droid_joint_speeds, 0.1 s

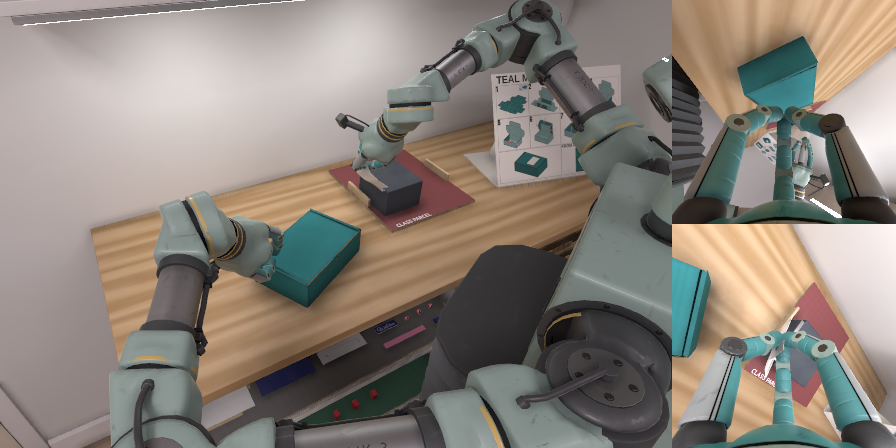R joints 123 31 -120 116 -134 94 -30, 554 -206 164, 53 -28 -80, -15 -96 23, 0, tips 0 -10 146, 4 2 146, -7 2 146. L joints 86 51 -77 103 -93 73 42, 530 131 140, 16 -65 -74, 97 24 0, 4, tips 0 10 147, 9 -5 147, -9 -5 147. Torso joints 257. Base. Camera 117 521 650, 45 -65 -62, -81 -59 3

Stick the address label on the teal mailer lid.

[-0.31, 0.24, 0.51, -0.09, 0.12, -0.04, 1.02, 1.00, 0.000, 0.000, 0.000, 0.000, 0.000, 0.000, 0.000, 0.000, 0.000, 0.00, 0.00, 0.00, 0.00, 0.00, 0.00, 0.00, 0.97, 0.000, 0.000, 0.000, 0.000, 0.000, 0.000, 0.000, 0.000, 0.000, 0.000, 0.000, 0.000, 0.00]
